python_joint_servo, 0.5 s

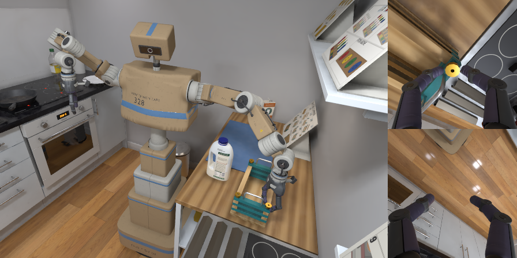R joints 151 46 -118 124 -84 42 123, 294 -311 332, 1 0 -100, 80 61 0, 62, tips 0 -40 146, 0 39 147. L joints -62 128 3 50 -40 51 -46, 353 679 131, 0 0 -100, 82 57 0, 30, tips 0 24 146, 0 -23 147. Torso joints 537. Base. Camera 1076 544 837, -83 -24 -50, -32 94 7
right.servo_j([2.630, 0.796, -2.051, 2.167, -1.463, 0.738, 2.155])
right.gripper.move(0.062)
right.move_thumb(0.000, -0.040, 0.146)
right.move_index(0.000, 0.039, 0.147)
left.servo_j([-1.080, 2.228, 0.046, 0.874, -0.690, 0.884, -0.799])
left.gripper.move(0.030)
left.move_thumb(0.000, 0.024, 0.146)
left.move_index(0.000, -0.023, 0.147)
torso.move(0.537)
base.move(0.000, 0.000, 0.000)

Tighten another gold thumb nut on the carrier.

left.servo_j([-1.093, 2.233, 0.044, 0.858, -0.681, 0.899, -0.802])
left.gripper.move(0.006)
left.move_thumb(0.000, 0.014, 0.146)
left.move_index(0.000, -0.019, 0.147)
